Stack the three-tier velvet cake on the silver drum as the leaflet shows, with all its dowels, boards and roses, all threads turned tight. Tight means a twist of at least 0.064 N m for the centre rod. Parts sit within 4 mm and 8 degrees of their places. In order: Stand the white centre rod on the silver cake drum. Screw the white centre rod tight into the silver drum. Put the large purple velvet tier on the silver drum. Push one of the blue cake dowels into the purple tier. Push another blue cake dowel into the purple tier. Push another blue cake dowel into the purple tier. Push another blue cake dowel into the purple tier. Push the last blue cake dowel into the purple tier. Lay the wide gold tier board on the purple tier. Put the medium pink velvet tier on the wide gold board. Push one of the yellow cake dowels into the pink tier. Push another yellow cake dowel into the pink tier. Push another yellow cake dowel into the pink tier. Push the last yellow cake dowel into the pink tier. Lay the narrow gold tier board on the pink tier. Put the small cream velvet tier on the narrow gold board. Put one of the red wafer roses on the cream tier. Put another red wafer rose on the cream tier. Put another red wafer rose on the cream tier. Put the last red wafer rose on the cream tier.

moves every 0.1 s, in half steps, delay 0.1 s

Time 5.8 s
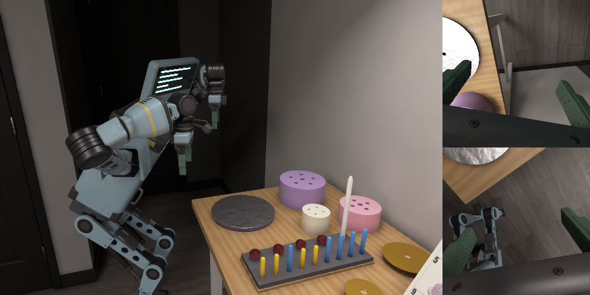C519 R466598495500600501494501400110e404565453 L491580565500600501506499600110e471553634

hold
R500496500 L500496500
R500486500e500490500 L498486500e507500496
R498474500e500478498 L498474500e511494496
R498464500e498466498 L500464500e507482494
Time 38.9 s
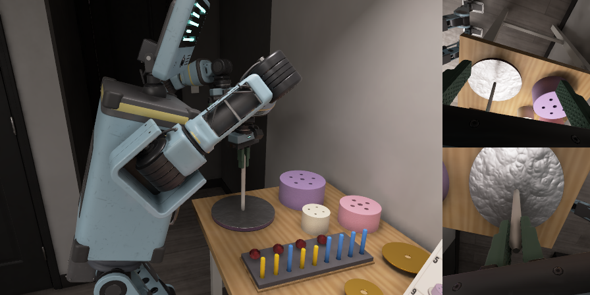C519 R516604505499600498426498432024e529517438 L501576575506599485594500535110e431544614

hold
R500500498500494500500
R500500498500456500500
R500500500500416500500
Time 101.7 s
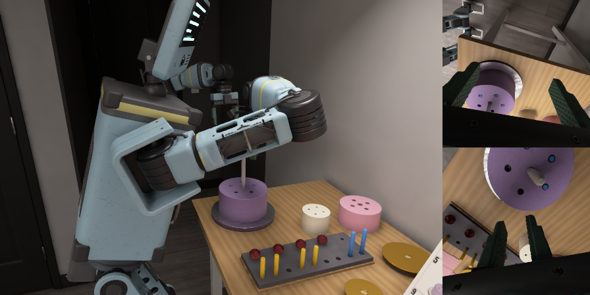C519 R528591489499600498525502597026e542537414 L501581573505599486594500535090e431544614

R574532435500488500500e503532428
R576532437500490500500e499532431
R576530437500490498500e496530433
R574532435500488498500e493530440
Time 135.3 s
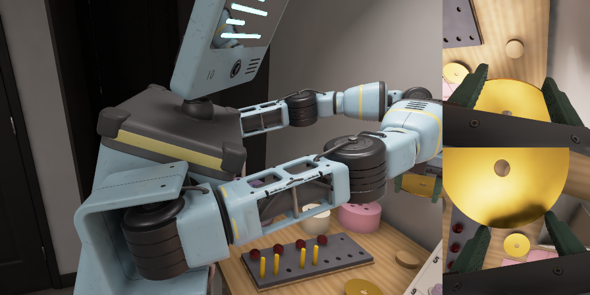C519 R616586424509599509571500430071e553545370 L629587454500599486600500496070e558544490

R435474532 L429474513
R423494533 L419496515
R415496534504494499500e506488460 L410498517
R408498538e500484471 L400500521
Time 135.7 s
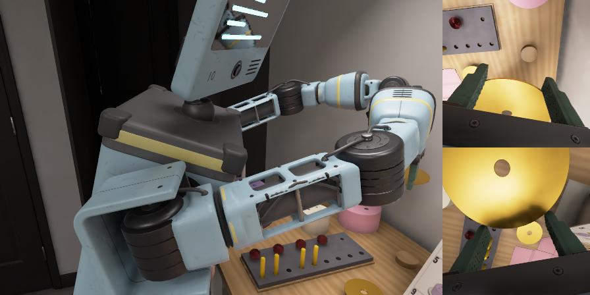C519 R601584430510599509572499430071e555542361 L613584459500599486600499496071e550541511

R402500541e498486482 L396500522497502503500
R402500541 L396502522
R402502539 L396502522e442504572
R404500539 L396500522e440502564
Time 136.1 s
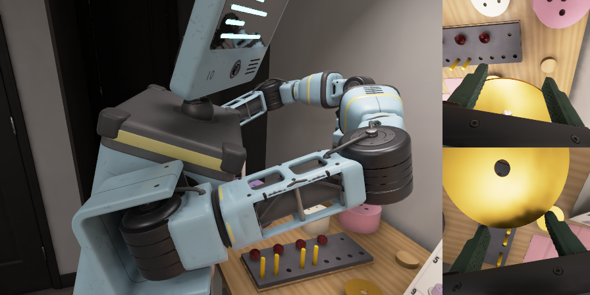C519 R580584437510599508572499430071e554540358 L591584466501599486600499497071e537541528

R402500539504494499500 L394502523498504502500
R406496540504494499500 L399500524
R416502536e492488522 L408502520
R429500532 L423502514
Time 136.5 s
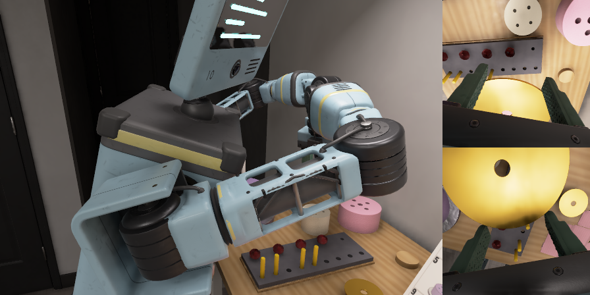C519 R559584443510599508572498431071e553537362 L571584473501599486600499498071e524544541

R450498525 L444502508
R469498519 L462500502497504503500
R486500513504494499500 L479500496
R496500509
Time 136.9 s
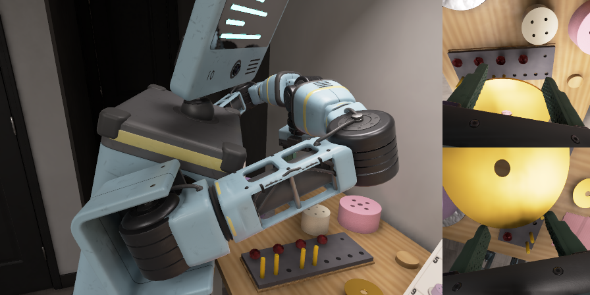C519 R552584446510599508572498431071e552536365 L563584476501599486600499499071e518546545

hold
hold
B499501501
B497503510
B492507525
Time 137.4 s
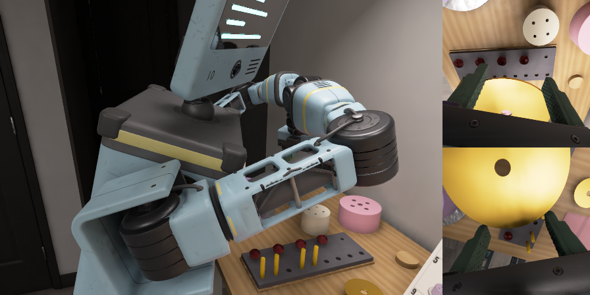C519 R551584447509599508573499432071e552536367 L562584477500599486600500500071e516546546

L492500493 B486512541
B481516554
B478518563
B477519566
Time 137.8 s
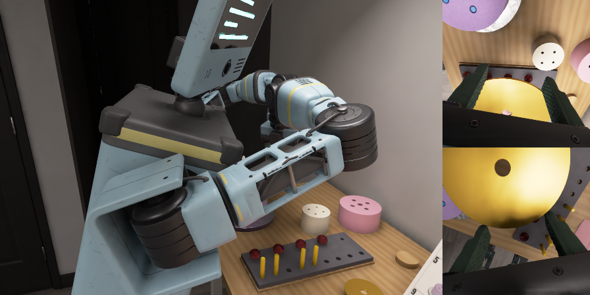C519 R536584467508599509583499444071e550536387 L542584498503599486599500515071e487546558

R501498506 B477519565
B480517558
B484514548
B488510535
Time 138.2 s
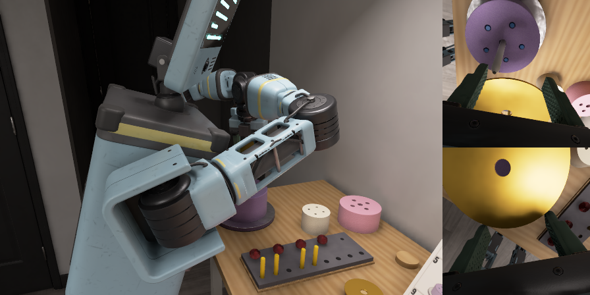C519 R515584486506599511592498460071e544536410 L516584518505599487594499533071e451546567

B493505519
hold
hold
hold
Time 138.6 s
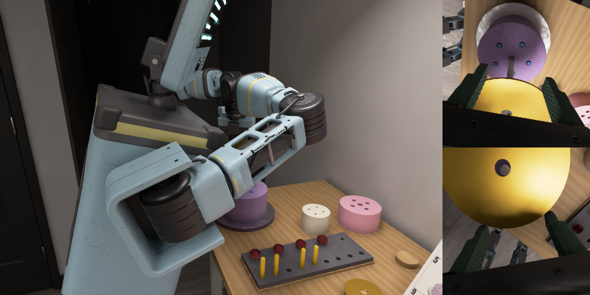C519 R512584488506599511593498463071e542536414 L511584520506599487593499536071e444546568

hold
hold
hold
hold
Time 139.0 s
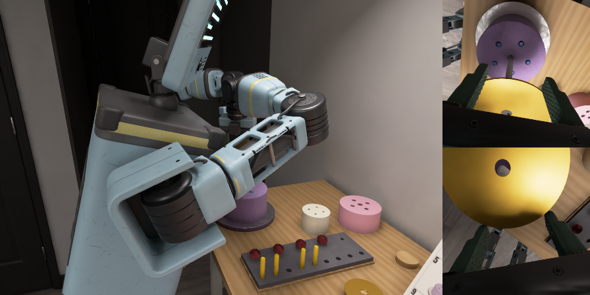C519 R512584488506599511593498463071e542536414 L511584520506599487593499536071e444546568

hold
R498512511 L498514490
R495526513 L494528491
R493536516 L492538493
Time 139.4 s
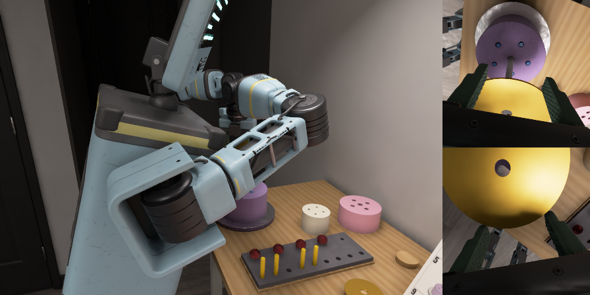C519 R511587489506599511593499463071e543537414 L511587520506599487593499536071e444547568

R493540514 L492544493
R494538511 L496542491
R496534511 L497536488
R498536511 L497538488
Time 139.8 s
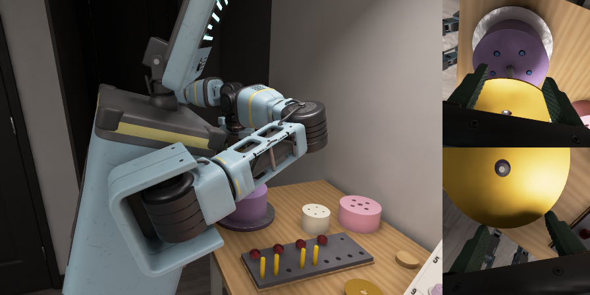C519 R511596489506599511593498463071e543542416 L510595521506599487593499536071e442551569

R498542511 L497544488
R498556511 L499560488
R500572510e505532503 L499574488e502520502
R500576510 L499580488e502520502
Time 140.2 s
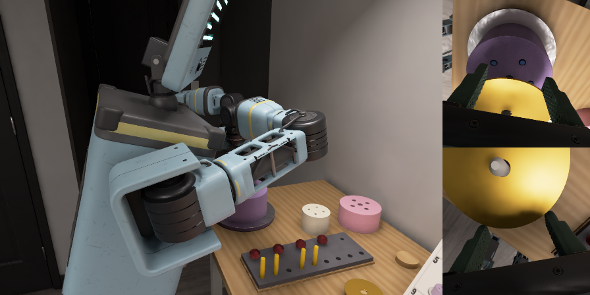C519 R511609489506599510593498463071e544548416 L510608521505599487593500536071e441555569

R498570511 L499574488e506522501
R498556511 L499558488e506518501
R500538510 L499542488
R500524510 L499528488
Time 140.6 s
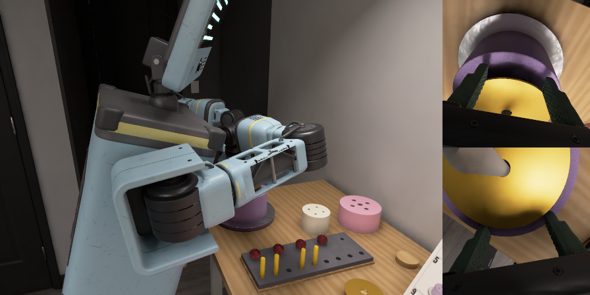C519 R511621489506599511593498463071e544554417 L510621521505599487593499536071e442558570

R500520510 L499524488
R498510511 L499514488
L499506488
hold
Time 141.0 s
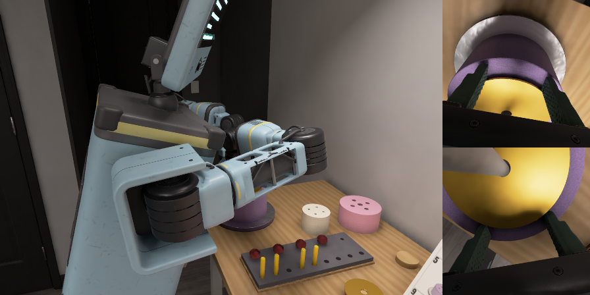C519 R511624489506599511593499463071e545556417 L510624521506599487593499536071e442559570

hold
hold
R497500505 L497500497
R495500497 L493496506
R491492488 L489484515
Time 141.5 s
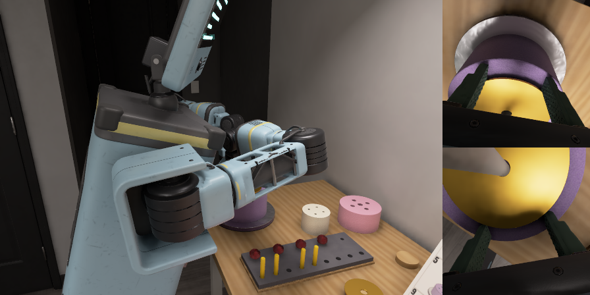C519 R510624489506599512593499464070e545556417 L509623522505599486594500535070e441559570

R490484480 L489470523
R493466479 L492464518
R494456481 L496468511
R497460488 L499482504
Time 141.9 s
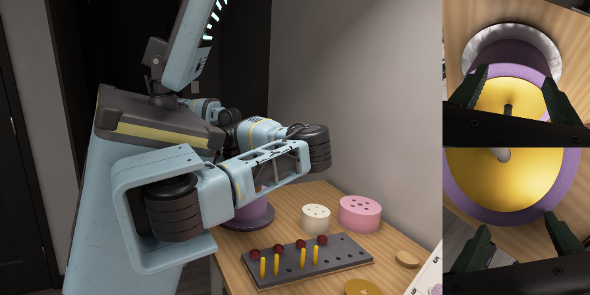C519 R508617485506599513594499465070e547552414 L507617525505599485594500534070e436558570

R499472496 L500494502
R500484500
hold
R500500500
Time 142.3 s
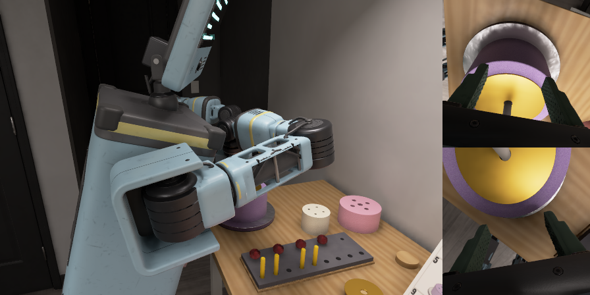C519 R508613484506599513594499465070e547550413 L507616526505599485594500534070e436558570

hold
B501500499
B510501496
B525504490
B538505484
B543506481
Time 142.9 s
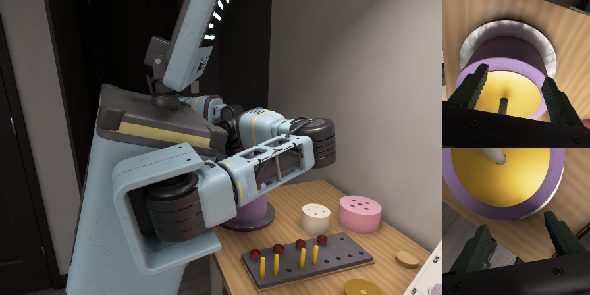C519 R515612486507599513593499463070e555550415 L515615527506599486595499532070e449558575

B538505483
B525503489
hold
hold
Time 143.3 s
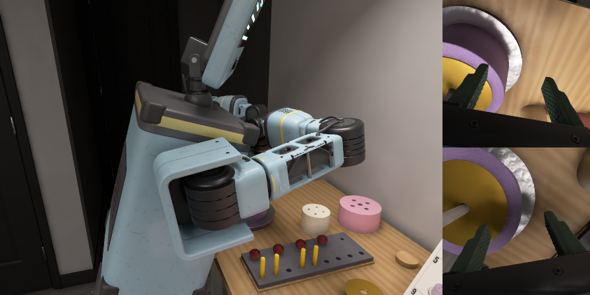C519 R533613490506599512591499459070e565550416 L534616532504599485596501528070e465558580

hold
hold
hold
hold
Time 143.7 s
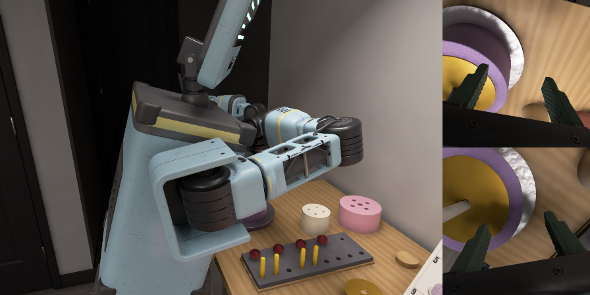C519 R530613490507599513591499459070e564550416 L532616531504599485596500528070e464558580

hold
hold
hold
hold
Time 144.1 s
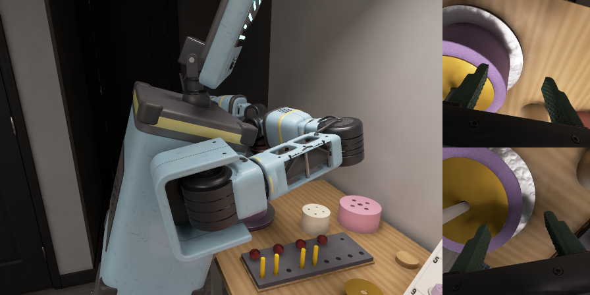C519 R530613490507599513591499459070e564550416 L532616531504599485596500528070e464558580

R516502497500498500500 L513502495500498500500
R535504491500496500500 L530504487500496500500
R560508485500492500500 L549506481500494500500
R580512481500490500500 L564508476500492500500
